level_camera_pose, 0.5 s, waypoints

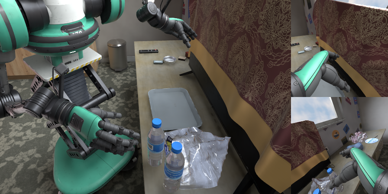R -54 359 358, 82 47 33, 45 -18 -87, 96, tips 15 -12 123, 21 106 124, 4 106 125, -13 107 122, -28 104 102. L 189 285 779, 70 66 -29, -38 0 -92, 96, tips 15 12 123, 21 -106 124, 4 -106 125, -13 -107 122, -28 -104 102. Camera 695, 0 60 80, 100 0 0
R487590340582547533545482413096t500500500i500500500m500500500r500500500l500500500 L547571445570566471462500408096t500500500i500500500m500500500r500500500l500500500

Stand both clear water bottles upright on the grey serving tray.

R487591342580552530544484411093t500502501i500498501m500497500r500497500l500498501 L549569448572564473466500406096
